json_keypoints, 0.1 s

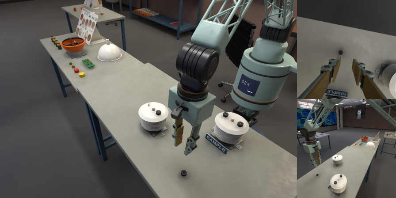R 905 176 155, 0 -1 -100, 5 -100 1, 40. Camera 1276 478 729, -46 -64 -61, -81 58 -1
{"arm": {"points": [905.2, 177.2, 275.1, 903.3, 206.0, 154.9, 906.2, 146.2, 155.4]}}

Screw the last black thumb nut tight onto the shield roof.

{"arm": {"points": [908.8, 189.2, 260.2, 902.8, 218.1, 140.1, 915.5, 159.6, 140.2]}}
